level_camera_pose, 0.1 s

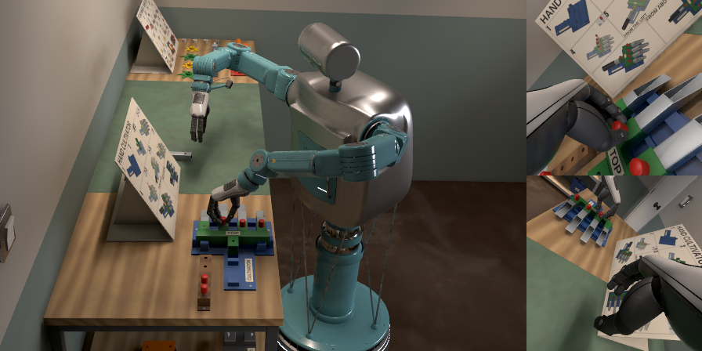R -161 992 1950, 0 100 0, -20 0 -98, 47, tips 15 15 125, 24 78 126, 6 78 126. L -64 1064 1564, -4 100 0, 100 4 4, 8, tips 15 -33 124, 25 -55 125, 7 -58 125. Base. Camera 1137, 2 50 86, 100 -5 0
R460748737500600500480500402047t500500500i500500500m500500500 L484766641496600500600504504008t500500500i500500500m500500500 B500500500

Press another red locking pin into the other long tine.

Rm500501500 L484769641497600500600503504000t505471488i496516493m499514493
